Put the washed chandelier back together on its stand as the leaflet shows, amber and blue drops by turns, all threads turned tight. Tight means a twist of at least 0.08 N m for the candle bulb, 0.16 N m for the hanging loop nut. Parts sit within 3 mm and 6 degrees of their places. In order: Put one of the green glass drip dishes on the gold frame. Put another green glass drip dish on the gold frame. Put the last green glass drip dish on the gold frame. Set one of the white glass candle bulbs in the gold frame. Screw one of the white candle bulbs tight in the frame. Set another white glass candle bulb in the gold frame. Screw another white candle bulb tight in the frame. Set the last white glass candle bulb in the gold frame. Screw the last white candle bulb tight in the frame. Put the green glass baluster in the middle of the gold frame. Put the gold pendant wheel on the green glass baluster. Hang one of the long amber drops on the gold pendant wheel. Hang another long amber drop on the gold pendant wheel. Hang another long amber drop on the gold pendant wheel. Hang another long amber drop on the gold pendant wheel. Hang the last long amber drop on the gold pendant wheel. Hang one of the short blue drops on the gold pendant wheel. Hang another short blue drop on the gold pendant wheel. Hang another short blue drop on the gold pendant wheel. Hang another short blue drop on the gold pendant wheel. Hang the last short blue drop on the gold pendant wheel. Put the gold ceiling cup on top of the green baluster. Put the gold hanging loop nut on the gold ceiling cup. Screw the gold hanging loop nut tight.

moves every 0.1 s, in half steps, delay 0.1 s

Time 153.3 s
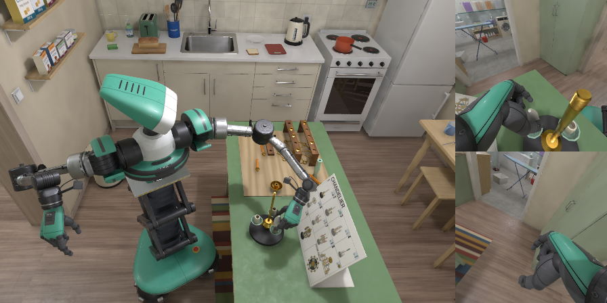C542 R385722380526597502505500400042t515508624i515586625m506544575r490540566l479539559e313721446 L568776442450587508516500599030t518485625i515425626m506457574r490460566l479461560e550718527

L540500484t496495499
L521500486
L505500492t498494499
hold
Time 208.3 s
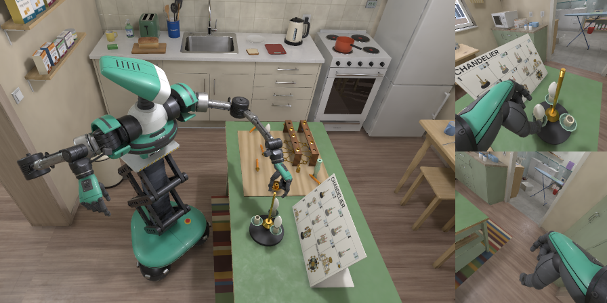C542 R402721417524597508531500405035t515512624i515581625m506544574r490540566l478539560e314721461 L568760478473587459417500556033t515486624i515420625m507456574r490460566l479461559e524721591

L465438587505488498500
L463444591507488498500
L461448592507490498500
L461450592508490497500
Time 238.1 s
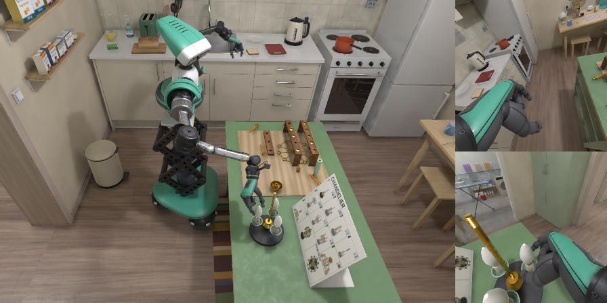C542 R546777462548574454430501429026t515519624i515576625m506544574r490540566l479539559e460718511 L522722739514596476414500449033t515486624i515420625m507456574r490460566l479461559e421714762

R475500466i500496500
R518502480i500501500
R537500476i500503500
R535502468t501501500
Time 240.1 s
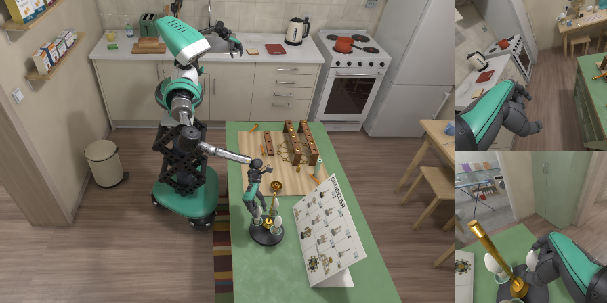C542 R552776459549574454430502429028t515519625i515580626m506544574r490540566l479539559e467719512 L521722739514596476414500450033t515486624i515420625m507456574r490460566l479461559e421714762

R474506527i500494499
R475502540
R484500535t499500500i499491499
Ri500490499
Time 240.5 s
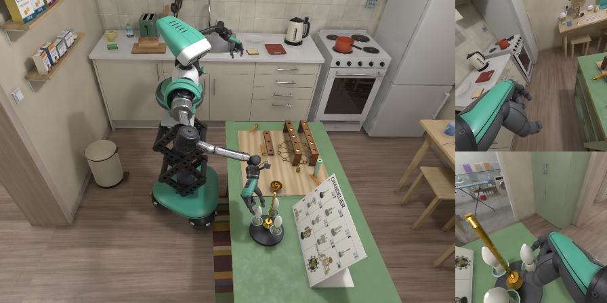C542 R548777463548574454429501429028t516519625i515581625m506543574r490540566l479539559e463718511 L522722739514596476414500450033t515486624i515420625m507456574r490460566l479461559e421714762

Ri501491499
hold
Ri501494500
Ri501494500
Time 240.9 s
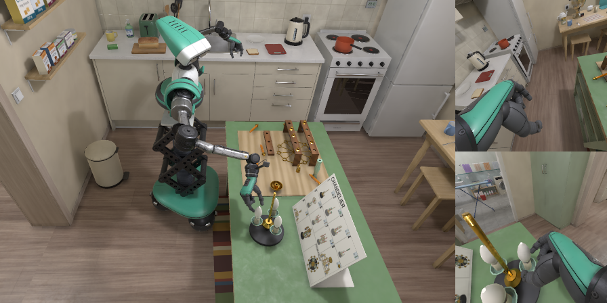C542 R547777464548574453429501429026t515519625i514575625m506543574r490540566l479539559e462718511 L522722740514596476414500450033t515486624i515420625m507456574r490460566l479461559e421714762

hold
hold
hold
R474502476
R452502454
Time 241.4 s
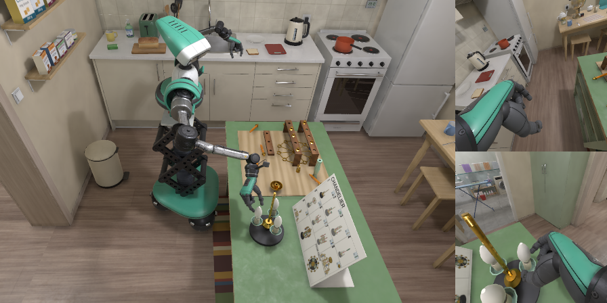C542 R547777464548574454429501429025t515519625i514575625m506543574r490540566l479539559e461718511 L522722740514596476414500450033t515486624i515420625m507456574r490460566l479461559e421714762

R473500458i501498500
R518500480i500503500
R538500478t501501500i499504501
R535500468500500500500t502501500i499504500
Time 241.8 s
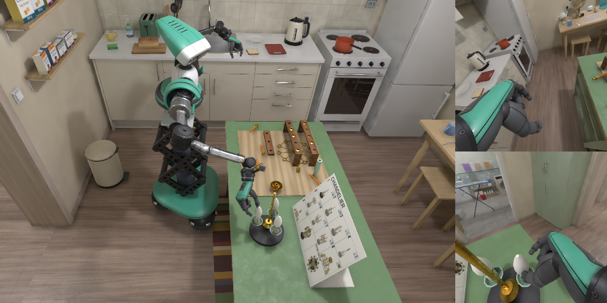C542 R544777458548575454430502429025t513517625i516571625m506543574r490540566l479539559e459717511 L522722739514596476414500449033t515486624i515420625m507456574r490460566l479461559e421714762

R544500495t503502500
R552500532
R529498541t500501500
R497502527
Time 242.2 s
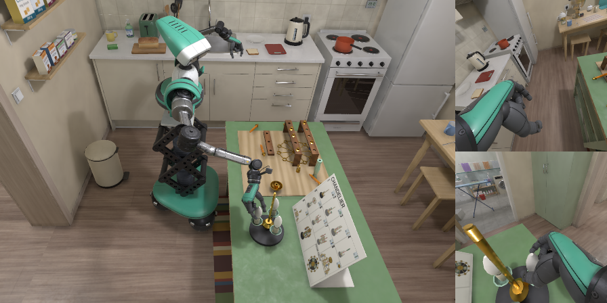C542 R552776458549574454430502429027t516518625i515577625m506544574r490540566l479539559e467720512 L522722739514596476414500450033t515486624i515420625m507456574r490460566l479461559e421714762

R474504527t499500500
R470502536i500494500
R457500509i500492500
R445500474i500491500
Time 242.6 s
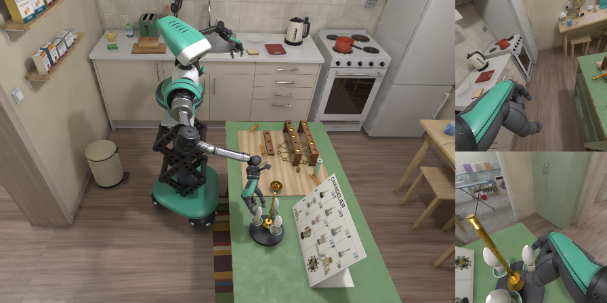C542 R548777463548574454430502429028t515518625i515579626m506543574r490540566l479539559e460718511 L522722739514596476414500450033t515486624i515420625m507456574r490460566l479461559e421714762

R474500464i500496500
R517502478i500501500
R538502478
R535500468t502501500i500502500
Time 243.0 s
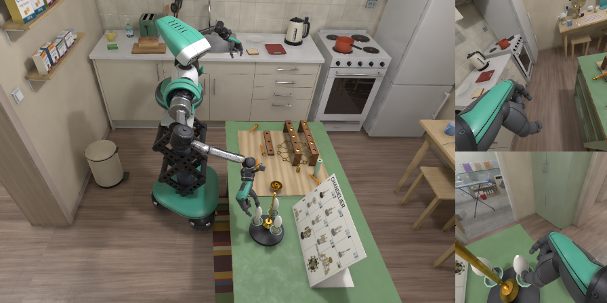C542 R545777457549575455430502429026t514517625i515574626m506543574r490540566l479539559e461718511 L522722740514596476414500449033t515486624i515420625m507456574r490460566l479461559e421714762

R544500495
R552500532
R530498543
R500502531
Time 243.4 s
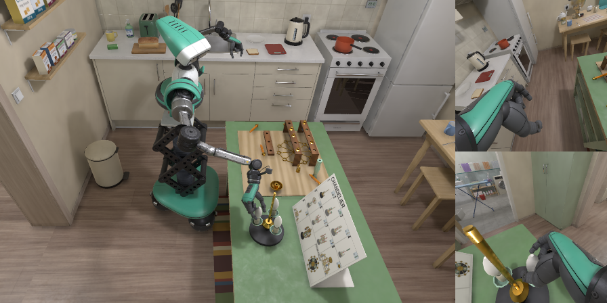C542 R552776458549574454430502429027t515518625i515576626m506545574r490540566l479539559e467720512 L521722739514596476414500450033t515486624i515420625m507456574r490460566l479461559e421714762

R474504527
R469502537i499494499
R455498510i499492499
R445498474i500490499
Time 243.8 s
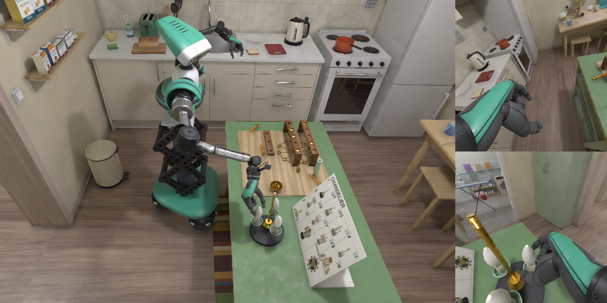C542 R548777463548574454430502429028t515518625i515579626m506543574r490540566l479539559e460718511 L522722739514596476414500450033t515486624i515420625m507456574r490460566l479461559e421714762

R474500464i500497500
R518502480i500501500
R538502478
R535500468
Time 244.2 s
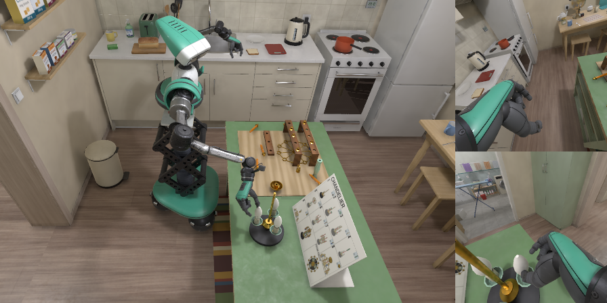C542 R545777457549575455430502429026t515518625i515574625m506543574r490540566l479539559e461718511 L522722740514596476414500449033t515486624i515420625m507456574r490460566l479461559e421714762

R544500495i500501500
R552500532e548508511
R529498541
R498500529
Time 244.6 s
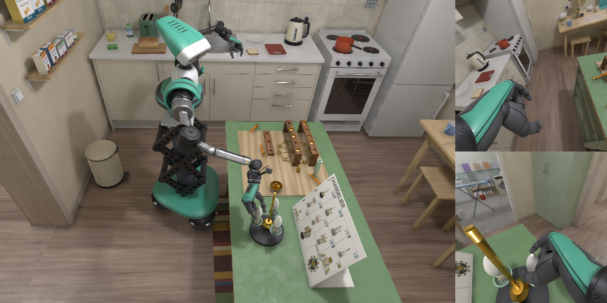C542 R552776458549574454430502429027t515518625i515577625m506545574r490540566l479539559e467719512 L521722739514596476414500450033t515486624i515420625m507456574r490460566l479461559e421714762

R474504527i500495500
R472502540i500494500
R484498535i500491500
Ri500489499
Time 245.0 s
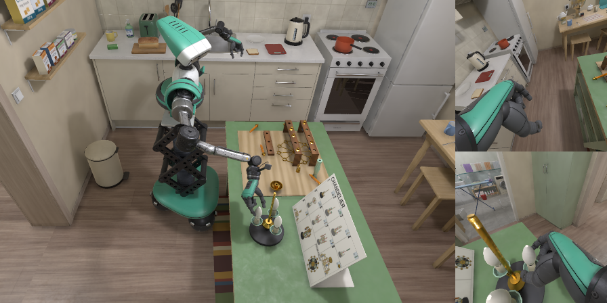C542 R548777463548574454430502429029t515518625i515581626m506543574r490540566l479539559e462718511 L522722739514596476414500450033t515486624i515420625m507456574r490460566l479461559e421714762

Ri500491499
Ri500493499
hold
R504502502
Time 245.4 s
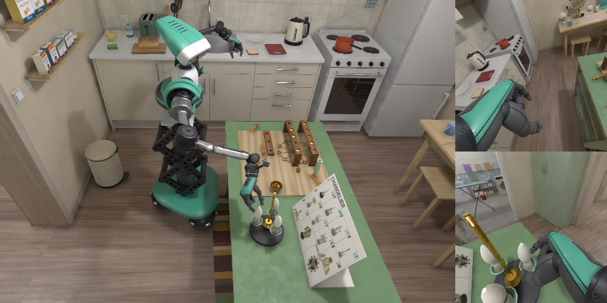C542 R548776464548574454429502429026t515518625i514576625m506543574r490540566l479539559e462718511 L522722740514596476414500450033t515486624i515420625m507456574r490460566l479461559e421714762

hold
R504502502
Ri501494499
R488502488
R460502463i502494499
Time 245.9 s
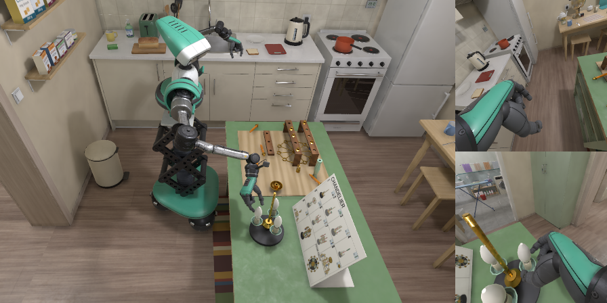C542 R547776464548575454429502429026t515518625i514575625m506543574r490540566l479539559e461718511 L522722740514596476414500450033t515486624i515420625m507456574r490460566l479461559e421714762

R460502456
R496500470i500503501
R531500482i499505501
R536500470t501501500
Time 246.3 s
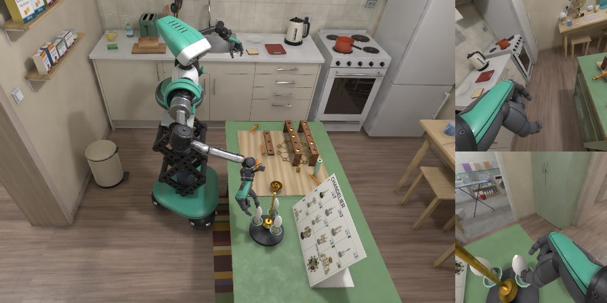C542 R543777458549575454430502429024t514518624i516570625m506543574r490540566l479539559e458717511 L522722739514596476414500449033t515486624i515420625m507456574r490460566l479461559e421714762

R539500479
R551500516i500501500
R542500540
R514500536
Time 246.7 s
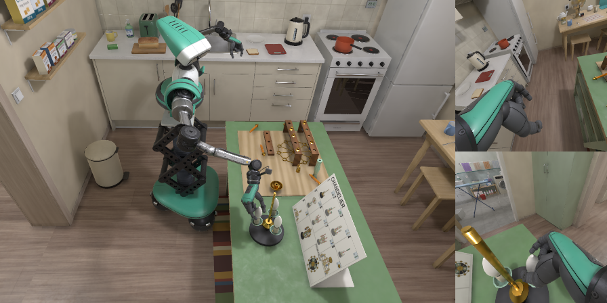C542 R550776456548575454429502430027t515518625i515575625m506545573r490540566l479539559e466720512 L522722739514596476414500450033t515486624i515420625m507456574r490460566l479461559e421714762

R480504521
R471504533
R464500526i499493499
R446498490i499491499
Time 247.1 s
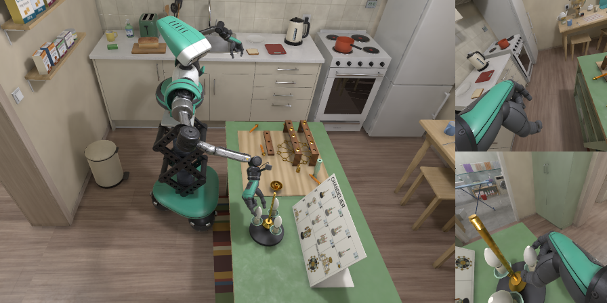C542 R549777462548574454430502429029t515518624i515582626m506543574r490540566l479539559e461718511 L523722739513596476414500450033t515486624i515420625m507456574r490460566l479461559e421714762

R456498465i500492499
R497500472i500499500
R533502481i500502501
R536502470
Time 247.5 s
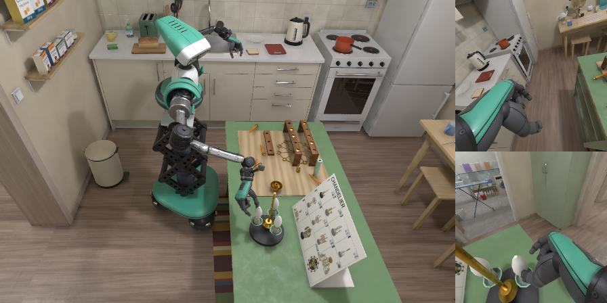C542 R544777458549574454430502429025t514518624i515573625m506543574r490540566l479539559e460718511 L522722740514596476414500449033t515486624i515420625m507456574r490460566l479461559e421714762

R537500480
R551498516t501502500
R541498538
R513500534
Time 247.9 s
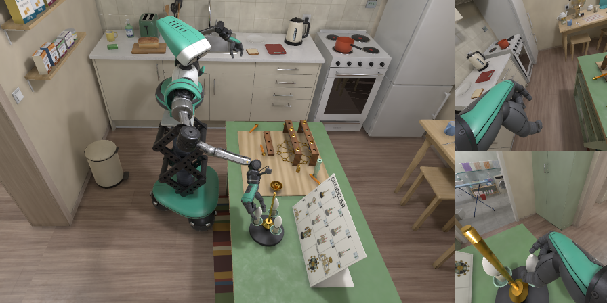C542 R550777455547575454429502430027t515518625i515575626m506545574r490540566l479539559e465719512 L522722739514596476414500450033t515486624i515420625m507456574r490460566l479461559e421714762

R480506521
R471504533i500494499
R479500540i499493499
R489498529i500490499
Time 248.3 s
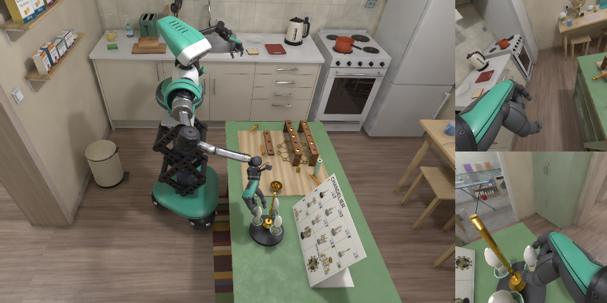C542 R549777462548574454430502429029t515518625i515582626m506543574r490540566l479539559e462718511 L523722739513596476414500450033t515486624i515420625m507456574r490460566l479461559e421714762

Ri500490499
Ri501492499
Ri501493499
hold
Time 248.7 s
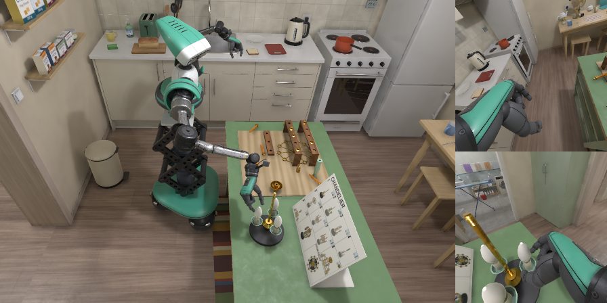C542 R548776464548574454429502429026t515518625i514576625m506543574r490540566l479539559e462718511 L522722740514596476414500450033t515486624i515420625m507456574r490460566l479461559e421714762

hold
hold
hold
R486502496
R472502491
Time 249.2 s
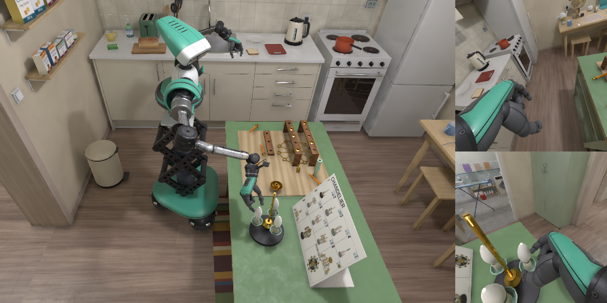C542 R547776464548575454429502429026t515518625i515575625m506543574r490540566l479539559e461718511 L522722740514596476414500450033t515486624i515420625m507456574r490460566l479461559e421714762

R474502487500492500500i501497500
R491500489500486500500i500503501
R505500485500476500500i500505501
R513502483500470500500
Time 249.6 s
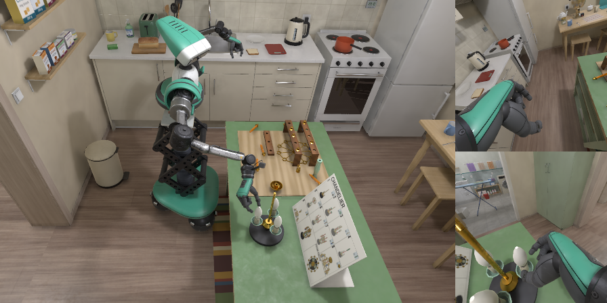C542 R544777462550574456433502426024t515518625i516571625m506543574r490540566l479539559e457716510 L522722739514596476414500449033t515486624i515420625m507456574r490460566l479461559e421714762

R513504478500468500500
R514504480500468500500
R510500482500474500500
R507500489500480500500
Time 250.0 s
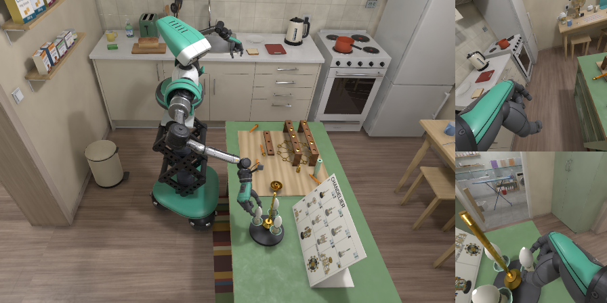C542 R547778459559574469452502412026t515519625i516575626m506543574r490540566l479539559e452714510 L522722739514596476414500450033t515486624i515420625m507456574r490460566l479461559e421714762

hold
hold
hold
hold
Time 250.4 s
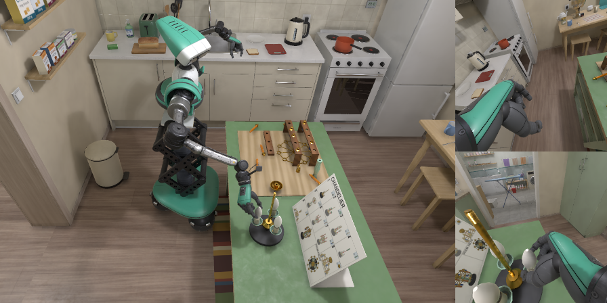C542 R548778458561574473458502409026t515519625i516575626m506543574r490540566l479539559e451714510 L522722739514596476414500450033t515486624i515420625m507456574r490460566l479461559e421714762

R502498499500498500500
R501498497499498498500
R501500497
hold
hold
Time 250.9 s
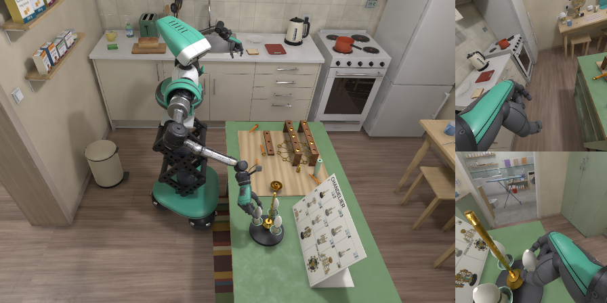C542 R548778457562574473459501409026t515519625i516575626m506543574r490540566l479539559e451714510 L522722739514596476414500450033t515486624i515420625m507456574r490460566l479461559e421714762

hold
R500498500t500506500i500495500
hold
Rt500506500i500495500
Rt500505500i500495500
Rt500505500i500499500
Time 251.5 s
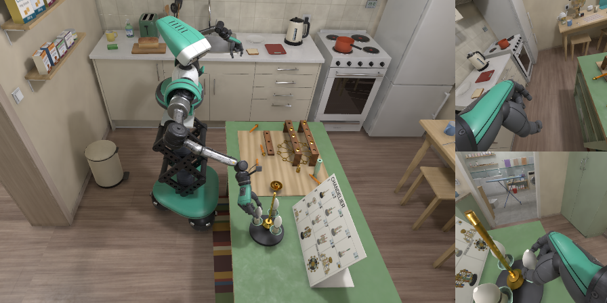C542 R548777457562574473459501409017t515525625i516571626m506543574r490540566l479539559e451714510 L522722739514596476414500450033t515486624i515420625m507456574r490460566l479461559e421714762

Rt500504499i500495499
Rt501512497i501487497m500500498r500500498l500500498
Rt501519494i502479494m500500497r500500497
R500500500500504500500t502522493i503476493m500500497l501500497
R499500503500508500500t502524492i504475492m500500497r500500497
R499500503500516500500m500500497r500500497l501500498
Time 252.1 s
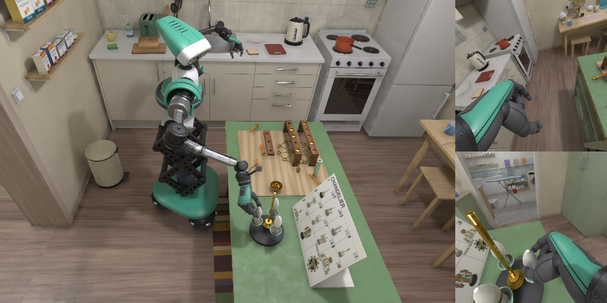C542 R548777457561574472457501410014t515527624i515569625m507543571r490540563l479540557e451714510 L522722739514596476414500450033t515486624i515420625m507456574r490460566l479461559e421714762

R501500502500524500500t502525492i503474491m500500497l500500498
R501500502500532500500m500500497r500500497l500500498
R502500503500536500500m500500497l500500498
R502500503500536500500m500500497r500501497l500501498
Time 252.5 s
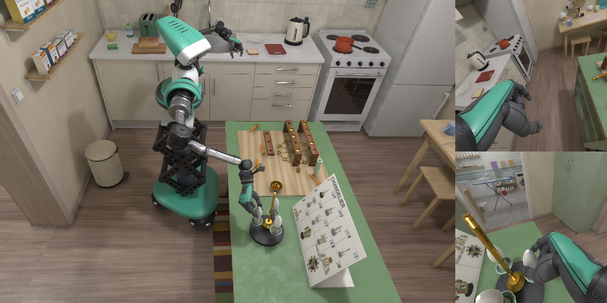C542 R548777457556574462442502418014t514527624i516569625m507544567r491540560l479540554e458717511 L522722740514596476414500449033t515486624i515420625m507456574r490460566l479461559e421714762

R500500504501536502500
R500502504501536502500t504525492m500501497l500501498e553512511
R500502504500538500500r499501499
R500500504500536500500
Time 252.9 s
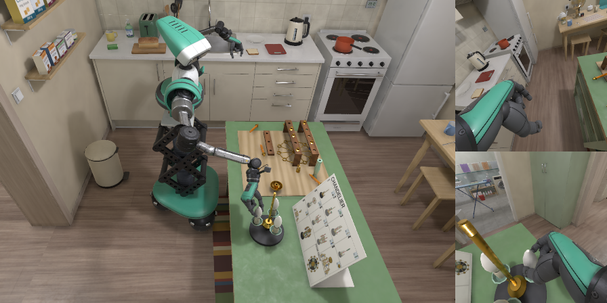C542 R549777457545574450424502435014t513527624i516569626m507544564r491541557l479541552e468720513 L522722739514596476414500450033t515486624i515420625m507456574r490460566l479461559e421714762

R500502504501536502500
R499502503501530502500t508524492r500501499l500501499
R499504503498524501500
R498504501498514501500
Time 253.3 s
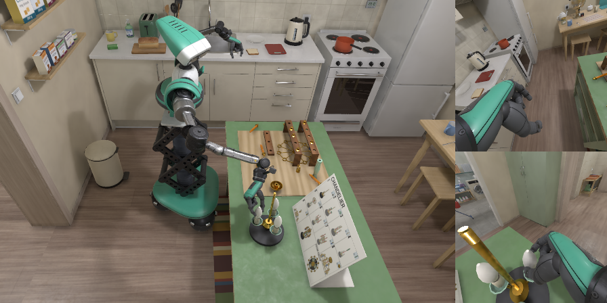C542 R549777458533574442412503452014t511528624i516569626m507545563r490542557l478541551e476722516 L522722740514596476414500450033t515486624i515420625m507456574r490460566l479461559e421714762

R498504501501508502500
hold
Rt510524492r500501499
hold
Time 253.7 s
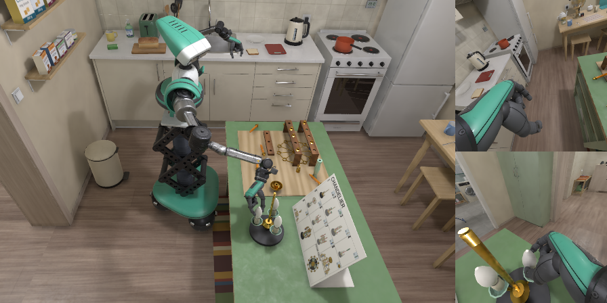C542 R549777458531575441410502456014t512528624i517569626m507545563r490543556l478542551e477722516 L522722740514596476414500450033t515486624i515420625m507456574r490460566l479461559e421714762

Rt508519495i501480494r500501500
Rt503506499i500493499r500500501
Rt500499500i500501500
Rt500499500i500501500r500499500
Rt500499500i500502500
Rt499498500i500502500
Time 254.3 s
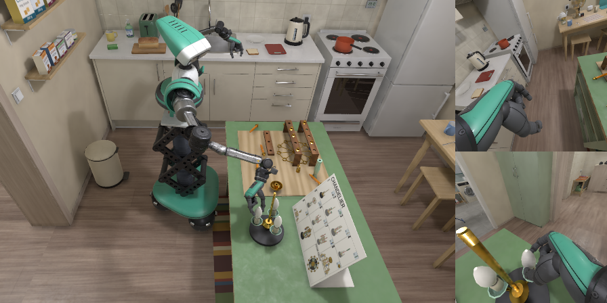C542 R548778458530575441410502457018t512525624i517572626m507545563r490542556l478542551e477723516 L522722740514596476414500450033t515486624i515420625m507456574r490460566l479461559e421714762

Rt500494500i500505500m500500502r500499501l500499501
Rt502488500i499509499m500499506r500499502l500499503
Rt503490500i499506499m500498507r500499506l501497504
Rt503494500m500499507l501498505
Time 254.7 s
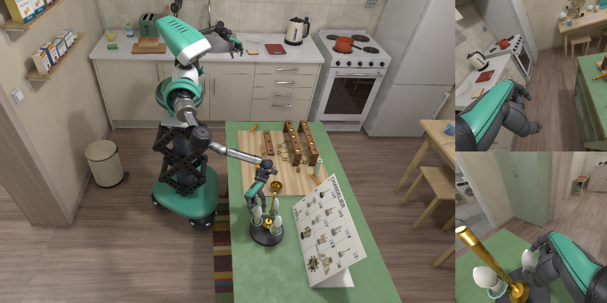C542 R548778458530575441410502457031t513515624i516580625m507543568r490541559l478540553e478723516 L522722739514596476414500450033t515486624i515420625m507456574r490460566l479461559e421714762

Rt502499500m500500505l500499503
Rm500501504r500500502l500500502
R500498500r500500502l500500502
R498486504
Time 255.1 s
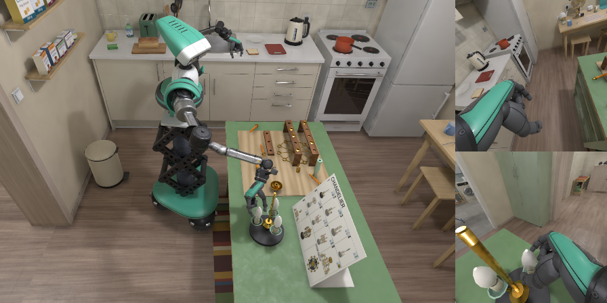C542 R548778458530575441410502457032t515514624i516580625m507544574r490541563l478539557e478723516 L522722739514596476414500450033t515486624i515420625m507456574r490460566l479461559e421714762

R496472509r500500502
R491454517499496498500r500500502l501500502
R493442527499492498500
R500444547500484500500
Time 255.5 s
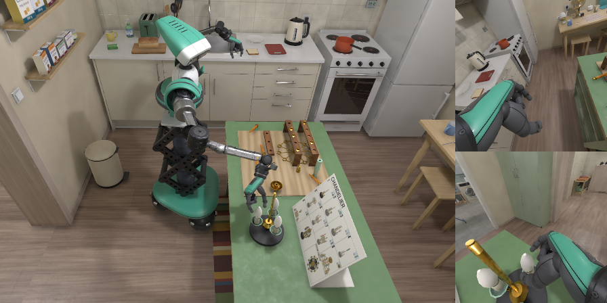C542 R547769461532574441411502454032t515514624i516580625m507544574r490541565l479539559e473720514 L522722739514596476414500450033t515486624i515420625m507456574r490460566l479461559e421714762

R514456566500476500500
R528472583498468501500
R539486593498462501500
R547498595500460500500
